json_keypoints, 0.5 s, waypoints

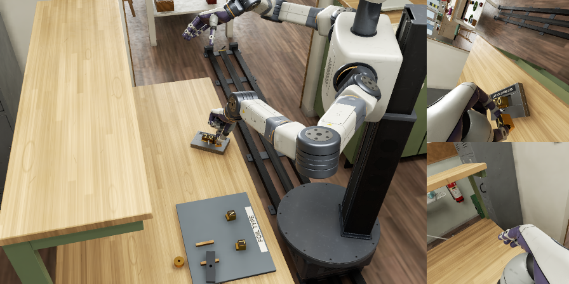R 584 -77 265, 33 70 -64, 88 -47 -6, 96, tips 15 -12 123, 21 106 124, 4 106 125, -13 107 122, -28 104 102. L 469 224 73, 34 21 -92, -26 96 12, 6, tips 15 -32 124, 15 -62 125, 6 -45 63, -10 -42 56, -22 -41 51. Base. Camera 326 1281 1004, 11 -74 -66, -99 -15 0
{"right": {"points": [544.4, -160.8, 342.0, 533.0, -50.0, 268.8, 635.2, -104.6, 262.2], "thumb": [14.9, -12.0, 123.1], "index": [21.1, 105.6, 124.2], "middle": [3.9, 106.3, 125.3], "ring": [-12.6, 106.7, 121.6], "little": [-28.1, 104.4, 102.2]}, "left": {"points": [428.5, 199.2, 183.1, 465.7, 236.7, 74.6, 472.6, 211.4, 71.5], "thumb": [15.5, -31.9, 124.1], "index": [15.4, -61.5, 125.1], "middle": [6.4, -45.1, 62.7], "ring": [-9.7, -42.2, 55.8], "little": [-21.9, -41.4, 50.9]}, "base": [0.0, 0.0, 0.000]}

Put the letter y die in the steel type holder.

{"right": {"points": [544.6, -161.0, 341.9, 533.2, -50.2, 268.8, 635.3, -104.8, 262.1]}, "left": {"points": [426.9, 171.8, 165.9, 476.5, 186.5, 57.1, 472.4, 167.1, 54.5], "thumb": [17.2, -46.9, 120.1], "index": [17.9, -48.5, 121.1], "middle": [6.3, -44.8, 63.2], "ring": [-9.8, -42.4, 55.6], "little": [-21.6, -41.4, 50.8]}, "base": [0.0, -0.2, 0.000]}
